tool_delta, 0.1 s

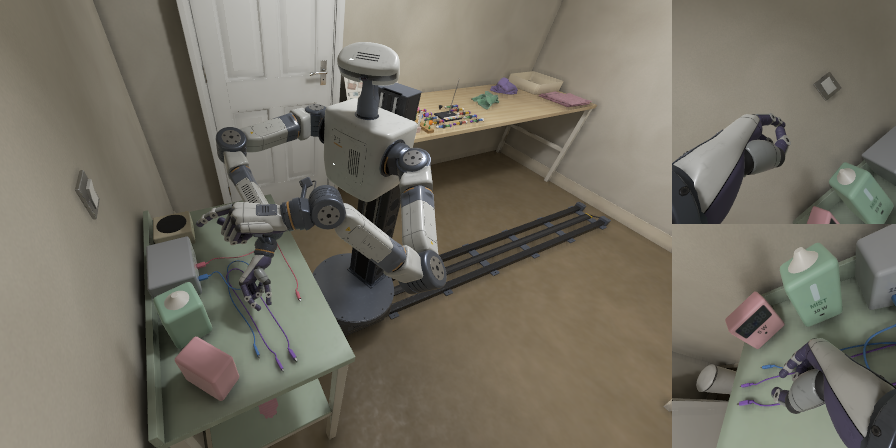R -167 755 504, 47 49 -74, -87 36 -32, 7, tips 15 31 125, 15 63 125, 6 43 74, -10 40 66, -22 39 60. L -203 467 464, -63 77 -11, 76 64 13, 0, tips 33 -78 95, 29 -109 121, 5 -40 63, -10 -37 59, -22 -37 54. Base. Camera 1598, 3 66 75, 100 -5 0

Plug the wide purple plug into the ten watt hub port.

R504492528501489486499t500500500i500500500m500500500r500500499l500500500 L500500500t500500499i500500500m500500500r500500500l500500500
